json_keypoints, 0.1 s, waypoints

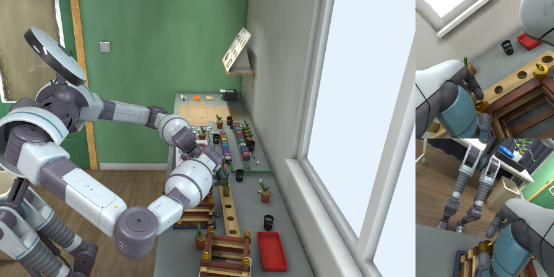R 566 -64 118, 0 0 -100, -94 34 0, 19, tips 24 31 133, 25 85 135, 9 54 93. L 697 63 118, 0 0 -100, -100 0 0, 18, tips 24 -32 133, 26 -86 136, 9 -54 93. Base. Camera 602 -1278 976, 5 91 -42, 100 -4 3
{"right": {"points": [566.1, -64.5, 238.0, 584.1, -71.0, 118.0, 547.8, -57.8, 118.0], "thumb": [24.0, 30.9, 132.9], "index": [25.4, 85.5, 134.9], "middle": [8.8, 54.4, 93.1]}, "left": {"points": [696.9, 62.8, 237.8, 678.1, 63.4, 117.8, 716.1, 63.3, 117.8], "thumb": [23.7, -31.5, 132.8], "index": [25.5, -85.6, 135.6], "middle": [8.6, -54.3, 93.3]}, "base": [0.0, 0.0, 0.000]}

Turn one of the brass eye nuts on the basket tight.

{"right": {"points": [565.8, -64.6, 237.5, 583.6, -71.4, 117.4, 547.2, -57.9, 117.6], "thumb": [24.3, 31.1, 133.1], "index": [25.4, 85.5, 134.8], "middle": [8.8, 54.4, 93.2]}, "left": {"points": [696.3, 63.3, 238.4, 677.9, 63.9, 118.3, 715.4, 63.2, 118.5], "thumb": [24.6, -31.7, 132.8], "index": [25.4, -85.0, 135.8], "middle": [8.6, -54.2, 91.8]}, "base": [0.0, 0.1, 0.000]}
